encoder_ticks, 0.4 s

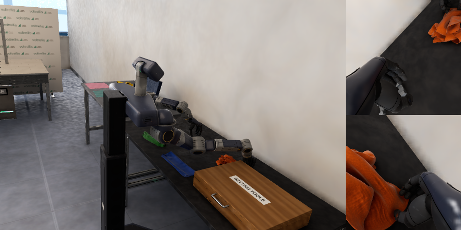R joints -9 64 49 34 -14 -63 -53, 718 -177 866, 0 0 -100, 87 49 0, 32, tips 15 24 124, 21 70 125, 4 70 125, -12 71 121, -27 73 110. L joints 49 83 -90 108 53 -69 56, 513 151 983, -1 0 -100, -99 14 1, 32, tips 15 -24 124, 21 -70 125, 4 -71 126, -13 -71 122, -27 -73 110. Torso joints 596. Base. Camera -475 -1376 1799, 43 83 -35, 90 -43 8
1944,2774,2608,2431,1890,1334,1447,32,15,24,124,21,70,125,4,70,125,-12,71,121,-27,73,110,2603,2993,1019,3273,2655,1260,2684,32,15,-24,124,21,-70,125,4,-71,126,-13,-71,122,-27,-73,110,596,0,0,2048

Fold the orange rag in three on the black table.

1945,2773,2608,2427,1891,1338,1446,32,15,23,124,21,70,125,4,71,125,-12,71,121,-27,73,110,2603,2993,1019,3272,2655,1260,2683,32,15,-24,124,21,-70,125,4,-71,125,-13,-71,122,-27,-73,110,596,0,0,2048
